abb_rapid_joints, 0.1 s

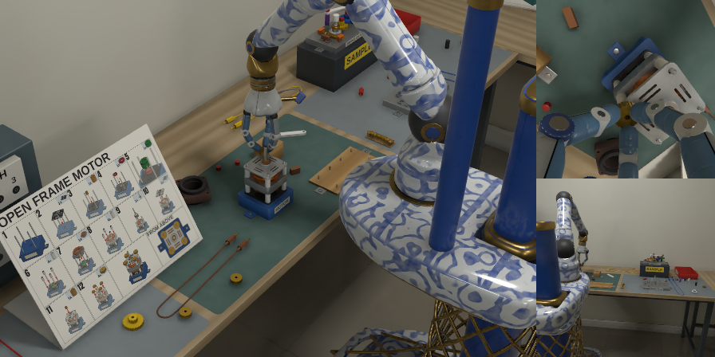R joints -22 30 -20 112 24 48 -121, 457 72 142, -11 12 -99, -30 94 14, 13, tips 0 -14 147, 13 6 147, -11 10 146. Torso joints 581. Base. Camera -522 1297 1257, 49 -62 -61, -79 -62 0
MoveAbsJ [-22.3,30.4,-20.3,112.0,23.8,47.5,-121.5], vmax, fine, tool0;
g_MoveTo 13.2;
Set_thumb [0.0,-14.3,146.8];
Set_index [13.4,6.1,146.8];
Set_middle [-11.1,9.8,146.3];
Set_torso [581.2];
Set_base [0.0,0.0,0.0];

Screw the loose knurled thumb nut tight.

MoveAbsJ [-28.8,32.3,-28.3,111.9,29.0,49.1,-96.4], vmax, fine, tool0;
g_MoveTo 12.6;
Set_thumb [0.0,-14.2,146.8];
Set_index [12.9,6.9,146.9];
Set_middle [-12.8,7.3,146.1];
Set_torso [580.0];
